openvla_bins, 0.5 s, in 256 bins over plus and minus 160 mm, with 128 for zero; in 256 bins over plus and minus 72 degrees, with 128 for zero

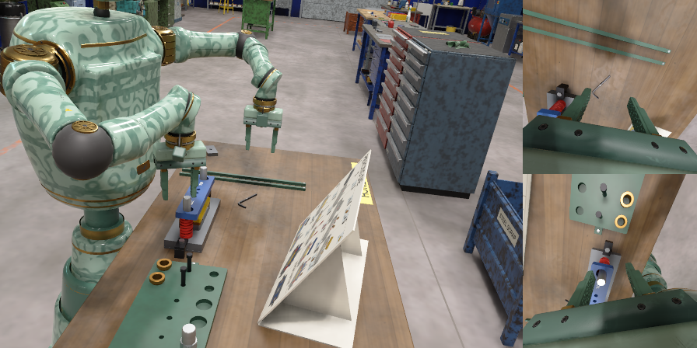R -191 44 1064, -9 91 42, -93 8 -36, 55. L -3 -82 1381, -8 91 40, 99 12 -6, 66. Base. Camera 663, 9 -91 -42

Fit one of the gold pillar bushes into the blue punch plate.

114 184 92 130 101 117 120 128 128 128 128 128 128 152 128 128 128
